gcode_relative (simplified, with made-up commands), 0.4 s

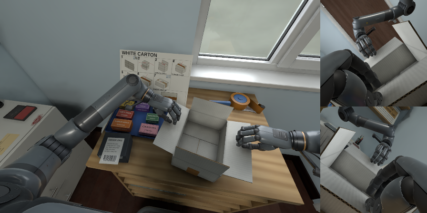R 412 -265 139, 12 45 -88, 20 86 47, 7, tips 18 38 121, 25 61 125, 6 62 124, -14 62 121. L 481 19 138, -11 -45 -89, 20 86 -46, 7, tips 18 -38 122, 25 -62 125, 6 -62 125, -14 -62 121. Base. Camera 127 13 620, 66 11 -74, 16 -99 0

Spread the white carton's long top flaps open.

T1 G91 G1 X0.0 Y2.1 Z23.6 A-1.9 B0.5 C0.1 S22.3
T1 M100 (thumb) -0.9 -4.4 0.9
T2 G91 G1 X0.0 Y-2.5 Z23.1 A2.0 B-0.6 C0.0 S22.6
T2 M100 (thumb) -0.6 3.5 0.7
